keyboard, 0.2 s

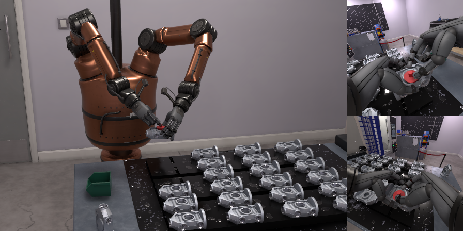R -54 588 1584, 70 70 12, 17 -1 -98, 11, tips 13 22 104, 13 54 105, 5 37 61, -9 34 55. L -39 619 1576, -62 76 -20, -19 10 98, 49, tips 12 -7 105, 19 -68 105, 3 -68 105, -11 -68 102. Camera 747, 0 33 94, 100 -1 0

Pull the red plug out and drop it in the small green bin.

R> d3 f4 w1 thumb 0 -2 1 index -1 3 1 middle -1 0 0 L> x15
